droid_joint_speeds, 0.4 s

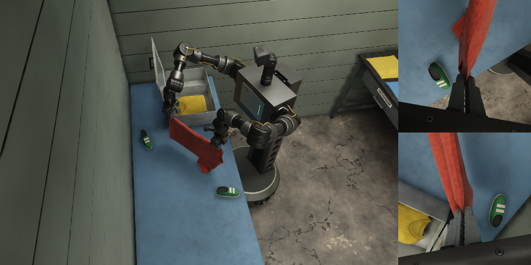R joints 121 25 -121 92 -72 27 43, 568 -239 295, 0 0 -100, 94 34 0, 3. L joints 122 17 -108 118 -69 24 120, 441 114 297, -1 0 -100, -94 -34 1, 4. Torso joints 725. Base. Camera 1061 915 1772, -31 -52 -80, -86 51 0

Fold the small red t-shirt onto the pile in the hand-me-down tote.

[0.16, 0.07, 0.07, 0.33, -0.02, 0.06, 0.64, 0.97, 0.13, 0.08, -0.15, -0.22, -0.01, 0.17, -0.72, 0.98, 0.001, 0.000, 0.000, 0.000]
